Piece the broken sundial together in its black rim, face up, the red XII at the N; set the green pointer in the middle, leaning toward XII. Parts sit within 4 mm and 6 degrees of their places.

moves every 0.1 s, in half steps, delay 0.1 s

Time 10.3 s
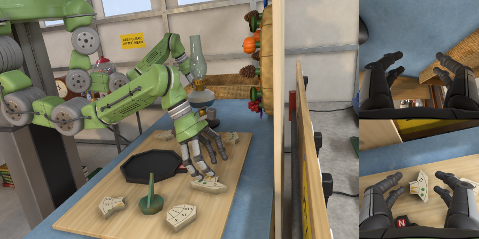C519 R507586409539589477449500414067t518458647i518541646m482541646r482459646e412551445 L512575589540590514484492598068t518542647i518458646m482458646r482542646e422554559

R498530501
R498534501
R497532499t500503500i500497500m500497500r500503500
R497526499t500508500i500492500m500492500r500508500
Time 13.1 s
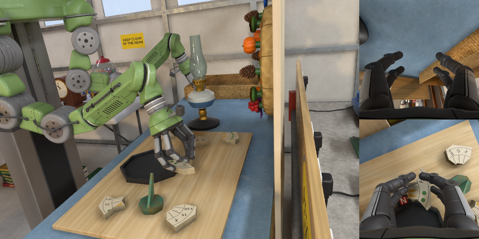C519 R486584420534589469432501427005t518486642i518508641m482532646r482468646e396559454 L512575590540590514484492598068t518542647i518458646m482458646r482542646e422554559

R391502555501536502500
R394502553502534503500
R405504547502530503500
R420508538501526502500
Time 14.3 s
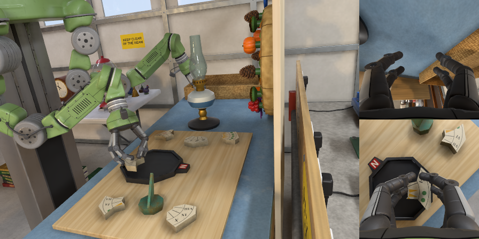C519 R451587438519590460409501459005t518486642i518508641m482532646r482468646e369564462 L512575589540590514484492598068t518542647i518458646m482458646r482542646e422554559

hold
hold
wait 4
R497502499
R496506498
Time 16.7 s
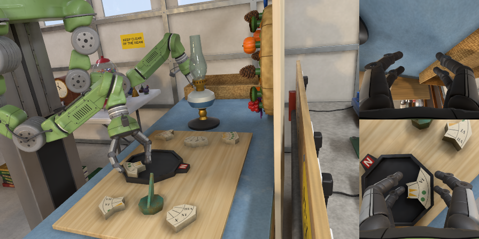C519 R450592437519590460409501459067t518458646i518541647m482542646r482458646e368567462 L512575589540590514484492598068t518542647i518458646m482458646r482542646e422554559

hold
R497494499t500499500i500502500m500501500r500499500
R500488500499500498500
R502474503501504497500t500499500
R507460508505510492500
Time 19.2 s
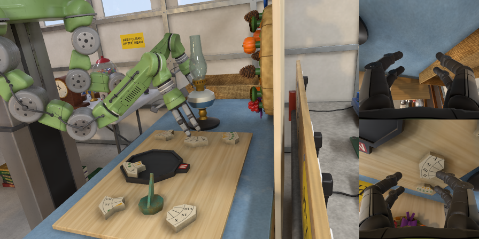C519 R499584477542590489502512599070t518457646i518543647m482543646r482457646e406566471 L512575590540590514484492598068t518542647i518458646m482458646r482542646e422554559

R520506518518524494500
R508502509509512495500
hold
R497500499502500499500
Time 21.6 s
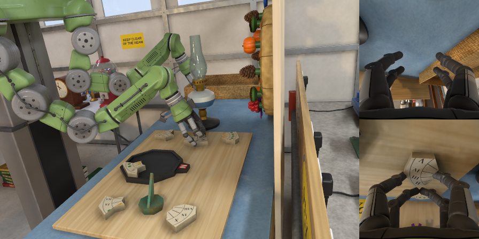C519 R503595481543590492518500598050t518468647i518534647m482507640r482493640e406569472 L512575590540590514484492598068t518542647i518458646m482458646r482542646e422554559

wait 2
R497492499
R496484498
R493466492
R486452480500496500500
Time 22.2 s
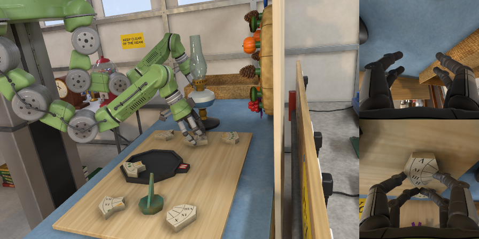C519 R503593480543590492518500598050t518468647i518534647m482507640r482493640e406569472 L512575590540590514484492598068t518542647i518458646m482458646r482542646e422554559

R469450460500490500500
R452458438500486500500
R438474418500484500500
R432490408500480500500
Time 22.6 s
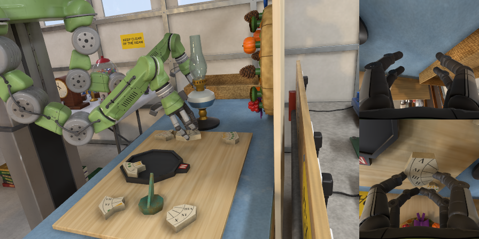C519 R495584471544590496510500600050t518468647i518534647m482507640r482493640e404569468 L512575590540591514484492598068t518542647i518458646m482458646r482542646e422554559

R428498406500480500500
R428498406500480500500
R429498407500480500500
R432500408499480503500
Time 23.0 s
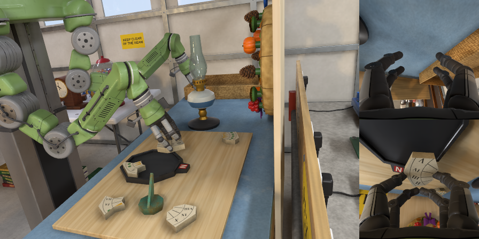C519 R480583451545589503495499600050t518469647i518534647m482507640r482493640e392574458 L512575589540590514484492598068t518542647i518458646m482458646r482542646e422554559

R438506418499482503500
R449508433500486500500
R465512456500490500500
R482512478
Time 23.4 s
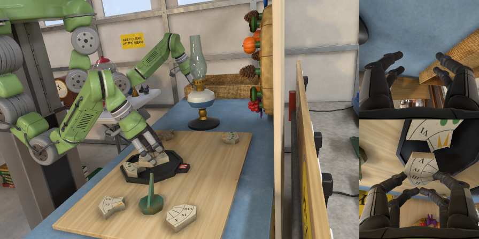C519 R468585435545589509482499598050t518468647i518534647m482507640r482493640e384576452 L512575589540590514484492598068t518542647i518458646m482458646r482542646e422554559

R493510492
R496504498498500501500
R497500499
hold
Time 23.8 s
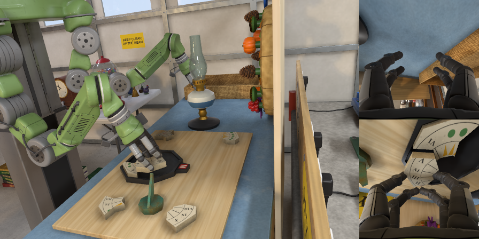C519 R467587433544589509481500598050t518469647i518534647m482507640r482493640e382576451 L512575589540590514484492598068t518542647i518458646m482458646r482542646e422554559

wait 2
R498500501
R498504501498500501500
R498506501
R497508499
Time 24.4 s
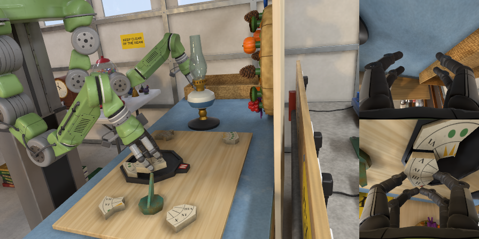C519 R467588433543590508481500598050t518469647i518534647m482507640r482493640e382576452 L512575589540590514484492598068t518542647i518458646m482458646r482542646e422554559

R497506499
R497508499
R497508499
R497508499
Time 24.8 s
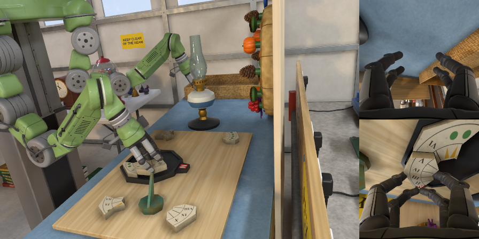C519 R467590433543590508481500598050t518469647i518534647m482507640r482493640e381577452 L512575589540590514484492598068t518542647i518458646m482458646r482542646e422554559

R497506499
R498508501
R498508501t500510498i500485497m500499500r500501500
R497504499t500499500i500499500m500499500r500501500
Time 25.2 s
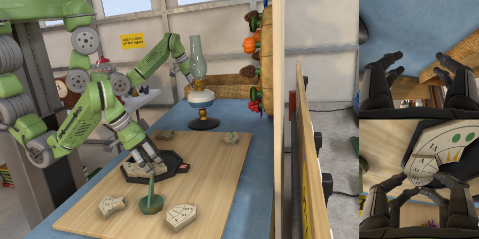C519 R467592433543590508481500598050t518469647i518534647m482507640r482493640e380578452 L512575589540590514484492598068t518542647i518458646m482458646r482542646e422554559

R497500499i500501500m500501500r500499500
Rt500499500i500501500m500502500r500498500
Rt500499500i500502500m500503500r500497500
Rt500498500i500502500m500503500r500497500
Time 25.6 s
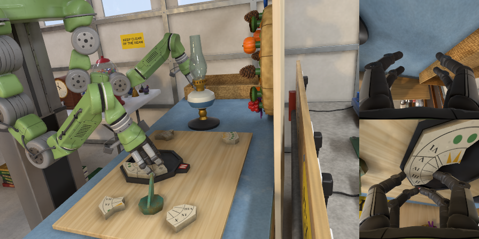C519 R467593433543590508481500598054t518466647i518536647m482508640r482492641e380578452 L512575589540590514484492598068t518542647i518458646m482458646r482542646e422554559

Rt500492500i500508500m500517504r500483504
R497500499t500488499i500512499m500528505r500471505
Rt500492500i500508500m500527505r500473505
Rt500498500i500503500m500519502r500481502
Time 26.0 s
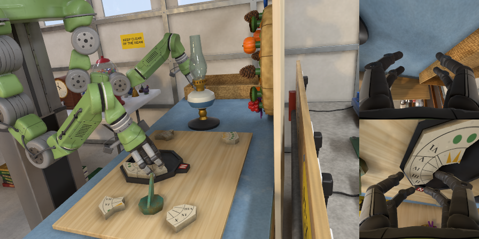C519 R467593433543590508481500598068t518459647i518543647m482523644r482477644e380578452 L512575589540590514484492598068t518542647i518458646m482458646r482542646e422554559

Rt500502500i500498500
R497496499i500496500
R497492499i500496500
R499480505t500501500
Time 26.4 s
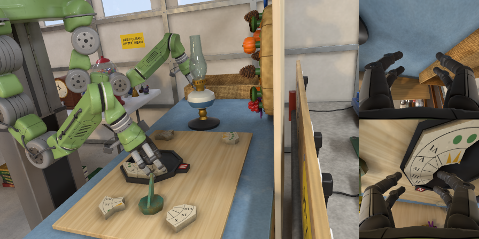C519 R467592433543590508481500598072t518457647i518545647m482541646r482459646e380578452 L512575589540590514484492598068t518542647i518458646m482458646r482542646e422554559

R500466516
R502460538500496500500m500501501
R505464567500490500500
R508474588498488501500
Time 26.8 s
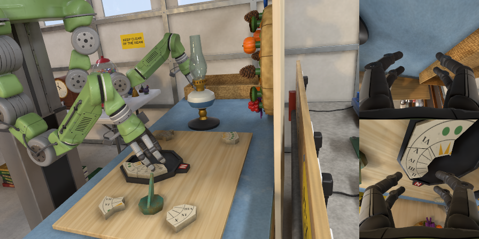C519 R467586437543590508480500598069t518458647i518543647m482542646r482459646e382576453 L512575589540590514484492598068t518542647i518458646m482458646r482542646e422554559

R509486602498486501500
R509496609501484502500
R510498611503484501500
R511498609503486501500
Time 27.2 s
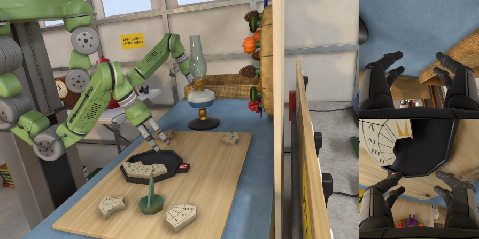C519 R470583459541590512470501595069t518458647i518542647m482542647r482459646e385575458 L512575590540590514484492598068t518542647i518458646m482458646r482542646e422554559

R510500608500486500500
R509500609500484500500
R510504611503484501500
R509506602502486499500
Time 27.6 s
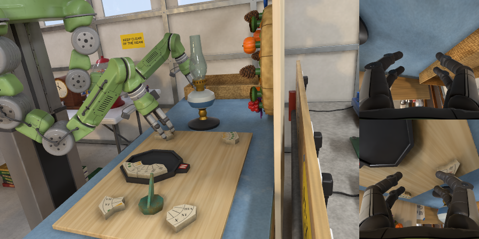C519 R472583483539591516460501592069t518458647i518542647m482542647r482459646e388574466 L512575589540590514484492598068t518542647i518458646m482458646r482542646e422554559

R506508589502488499500
R505506567503490498500
R503504536502494499500
R499502514
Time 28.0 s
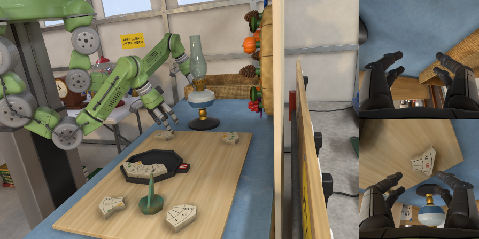C519 R475585503537591520452501588069t518458647i518542647m482542647r482459646e392573472 L512575590540590514484492598068t518542647i518458646m482458646r482542646e422554559

hold
hold
hold
hold
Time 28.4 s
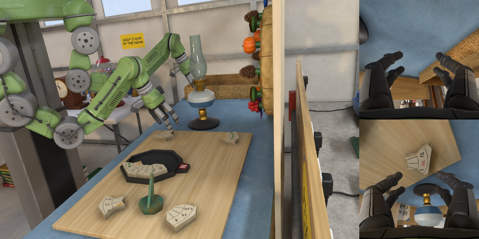C519 R475585505537591520451501587069t518458647i518542647m482542647r482459646e392573473 L512575589540590514484492598068t518542647i518458646m482458646r482542646e422554559

R497504499502498499500
R497510499
R499520498
R499528498
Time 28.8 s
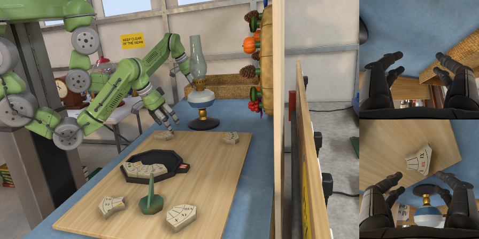C519 R475587505537590521450500587069t518458647i518542647m482542647r482459646e391574473 L512575590540590514484492598068t518542647i518458646m482458646r482542646e422554559

R497532499
R496530498t500503500i500497500m500497500r500503501
R496522498t500508500i500492500m500492500r500509501
R497514499t500512500i500488500m500488500r500512500
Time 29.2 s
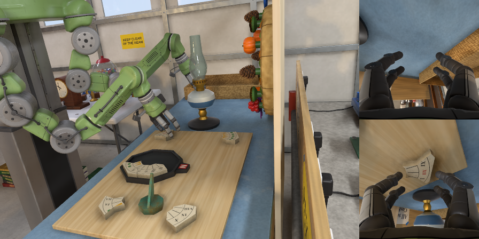C519 R475594505537590521450500587066t518459647i518541647m482541647r482460647e389576472 L512575590540590514484492598068t518542647i518458646m482458646r482542646e422554559

Rt500512500i500488500m500488500r500512500
Rt500512500i500488500m500488500r500513500
R497500499t500501500i500498500m500495500r500504500
Rt500507498i500488497m500492498r500507498
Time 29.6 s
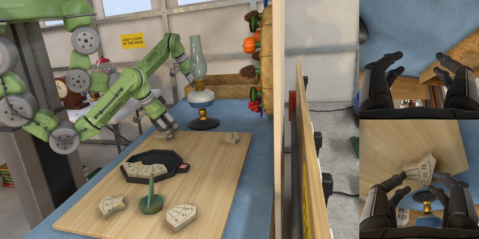C519 R475595505537590521450500587050t518469648i518534648m482527647r482474647e388577471 L512575590540590514484492598068t518542647i518458646m482458646r482542646e422554559

Rt500513495i500477493m500485494r500514494
Rt500519494i500472491m500479492r500520492
Rm500485494
Rt500521495i500471492m500490497r500510497
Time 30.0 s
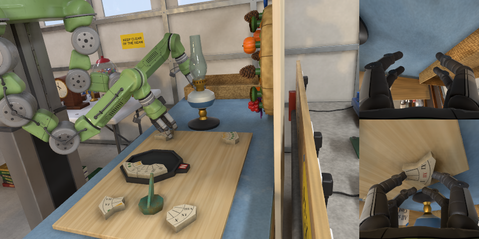C519 R475595505537590521450500587048t518468646i518533646m482510641r482490641e388577471 L512575590540590514484492598068t518542647i518458646m482458646r482542646e422554559

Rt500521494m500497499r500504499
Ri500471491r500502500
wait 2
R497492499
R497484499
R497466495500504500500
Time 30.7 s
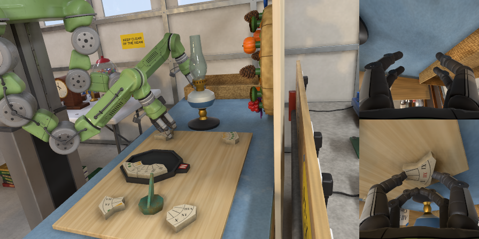C519 R475595505537590521450500587048t518469646i518533647m482507640r482494640e388577472 L512575590540590514484492598068t518542647i518458646m482458646r482542646e422554559

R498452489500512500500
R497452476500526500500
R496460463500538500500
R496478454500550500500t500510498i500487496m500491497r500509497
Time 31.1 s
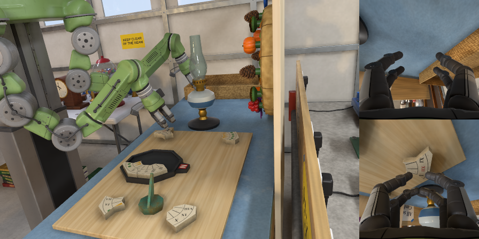C519 R475587502539590518459500591011t518485642i518512641m482507640r482494640e390574472 L512575590540590514484492598068t518542647i518458646m482458646r482542646e422554559

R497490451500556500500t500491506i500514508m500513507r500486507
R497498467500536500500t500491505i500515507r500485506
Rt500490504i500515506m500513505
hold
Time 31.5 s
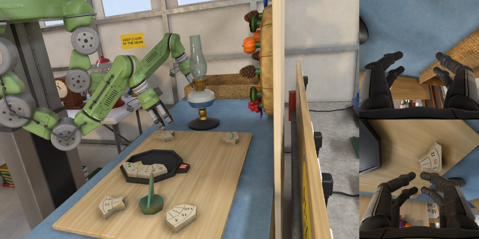C519 R475584493543590504492499600014t518483645i518514644m482515645r482486645e390574472 L512575589540590514484492598068t518542647i518458646m482458646r482542646e422554559

R497498499500500500500m500503500
Rt500493501i500507501m500507500r500493501
Rt500488501i500512501m500512500r500488501
Rt500484500i500517500m500516500r500483500
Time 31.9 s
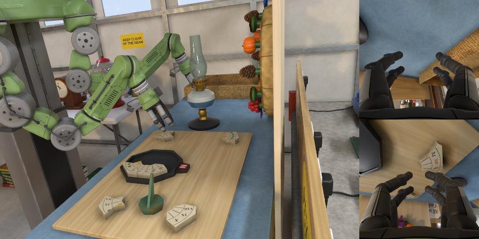C519 R475584493543590504492499600027t518478646i518521646m482522647r482478646e390574472 L512575590540590514484492598068t518542647i518458646m482458646r482542646e422554559

Rt500484500i500517500m500516500r500483500
hold
Rr500494500
Rm500503500
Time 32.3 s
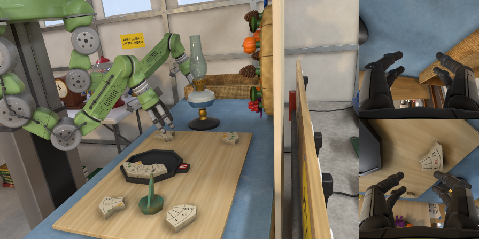C519 R475584493543590504492499600064t518460647i518540647m482539647r482460647e390574472 L512575590540590514484492598068t518542647i518458646m482458646r482542646e422554559

hold
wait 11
R497500502500496500500
R498500508500492500500
R500500519500482500500
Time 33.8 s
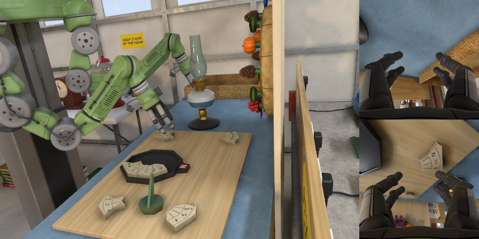C519 R475584493543590504491499600068t518458647i518542647m482542647r482458647e390574472 L512575590540590514484492598068t518542647i518458646m482458646r482542646e422554559

R500502528500472500500
R499504533500466500500
R499504533500468500500
R500504523499478498500
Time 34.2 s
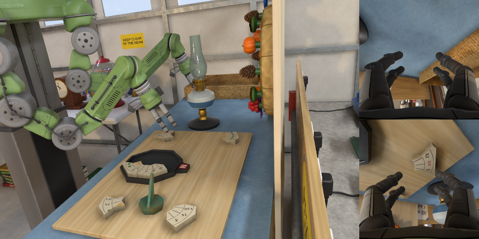C519 R475585499541591512473500596068t518458647i518542647m482542647r482458647e391574473 L512575590540590514484492598068t518542647i518458646m482458646r482542646e422554559

R497502511499488498500
R496500505500494500500
hold
hold
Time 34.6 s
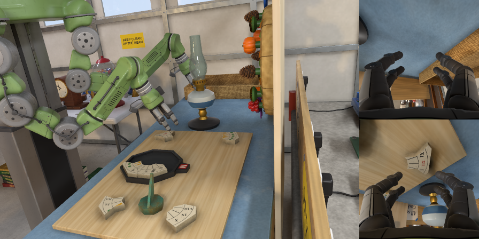C519 R475585503539591516462500592068t518458647i518542647m482542647r482458647e391574473 L512575590540590514484492598068t518542647i518458646m482458646r482542646e422554559

hold
R499502498502500499500
R499510498
R496520498
R496528498
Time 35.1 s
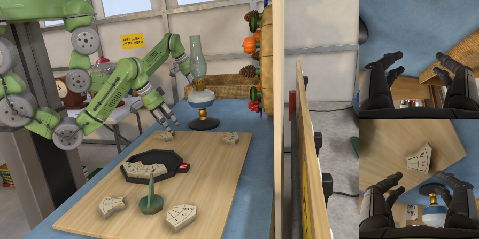C519 R475587503539590517461500592068t518458647i518542647m482542647r482458647e391574473 L512575590540590514484492598068t518542647i518458646m482458646r482542646e422554559

R497532499
R497532499t500503500i500497500m500497500r500503500
R497522499t500508500i500492500m500492500r500508500
R497512499t500512500i500488500m500488500r500512500
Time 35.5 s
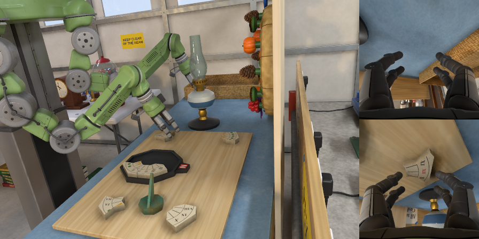C519 R475594503539591517461500592067t518458647i518541647m482542647r482459647e388577472 L512575590540590514484492598068t518542647i518458646m482458646r482542646e422554559

Rt500512500i500488500m500488500r500512500
R497500499t500509500i500488500m500488500r500512500
R497500499t500502499i500498499m500498499r500502499
Rt500508497i500488497m500492497r500508497
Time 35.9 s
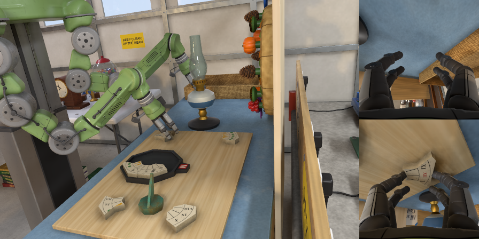C519 R475595503539590517461500592050t518468648i518534647m482528647r482472647e387577472 L512575590540590514484492598068t518542647i518458646m482458646r482542646e422554559

Rt500515495i500478493m500485494r500515494
Rt500520495i500472492m500479493r500521493
Rt500519495m500485495r500515495
Rt500521494i500471491m500491497r500509497
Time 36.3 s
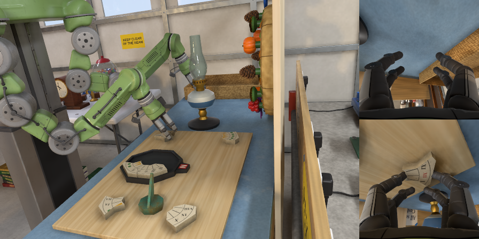C519 R475595503539590517461500592048t518468646i518533646m482514642r482486642e387577472 L512575590540590514484492598068t518542647i518458646m482458646r482542646e422554559

Rm500497500r500503500
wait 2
R497492499
R497484499
R497466495500504500500
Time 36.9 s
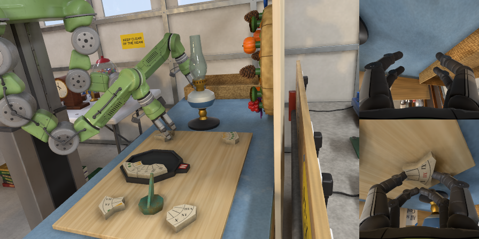C519 R475595503539590517461500592048t518469646i518533646m482507641r482493641e387577472 L512575590540590514484492598068t518542647i518458646m482458646r482542646e422554559

R497452488500512500500
R497452476500526500500
R496460463500542500500
R497476451500552500500
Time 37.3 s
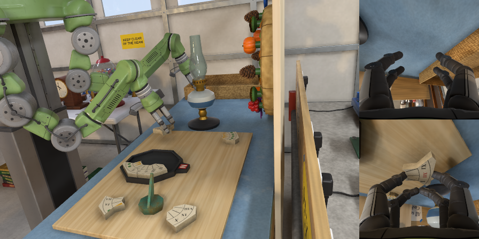C519 R475587500541590513471500596048t518469646i518533646m482507641r482493641e390575472 L512575590540590514484492598068t518542647i518458646m482458646r482542646e422554559

R497490444500560500500
R496496442500562500500
R496498442500562500500
R498500441500562500500
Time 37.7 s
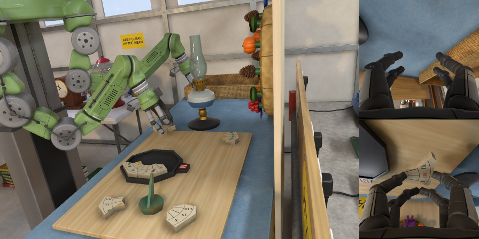C519 R475584488543590495514499599048t518469646i518533646m482507641r482493641e390574472 L512575589540590514484492598068t518542647i518458646m482458646r482542646e422554559

R499498443498562501500
R497498444498564501500
R497498444500564500500
R499498443500562500500
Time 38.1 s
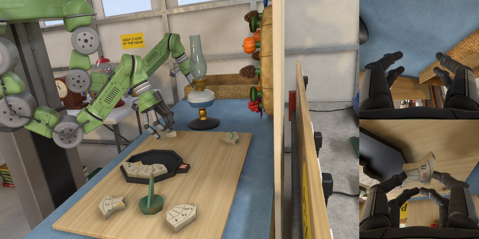C519 R474584475535590476558500581048t518469646i518533646m482507641r482493641e392572472 L512575590540590514484492598068t518542647i518458646m482458646r482542646e422554559

R499498440500562500500
R498500441500562500500
R498498441500560500500
R499498443498560501500
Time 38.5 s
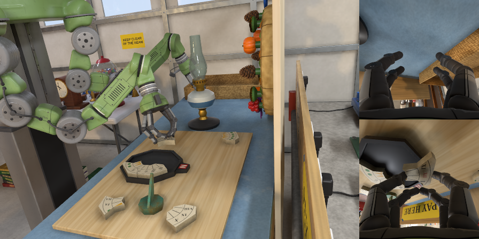C519 R474584462520591463589499545048t518469646i518533646m482507641r482493641e397567471 L512575590540590514484492598068t518542647i518458646m482458646r482542646e422554559

R498498441498562501500
R499498440499562498500
R498500441499560498500
R497502448500554500500
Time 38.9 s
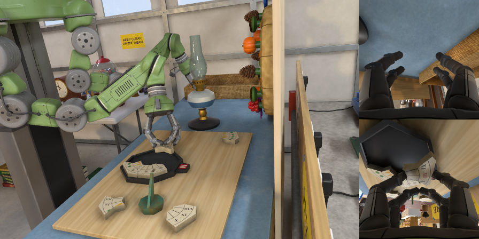C519 R474584449500590457600500500048t518469646i518533646m482507641r482493641e403555467 L512575590540590514484492598068t518542647i518458646m482458646r482542646e422554559

R498506457500544500500
R498510473500528500500e513478487 Le502502499
R497512488501512497500e505492492
R497508495501504497500e499498498 Le503502501
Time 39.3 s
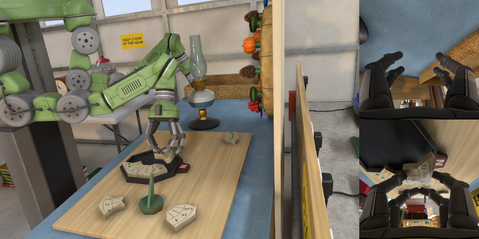C519 R474586439485590459594500467048t518469646i518533646m482507641r482493641e408547463 L512575589540590514484492598068t518542647i518458646m482458646r482542646e422554559

R495504499500500500500
hold
hold
hold
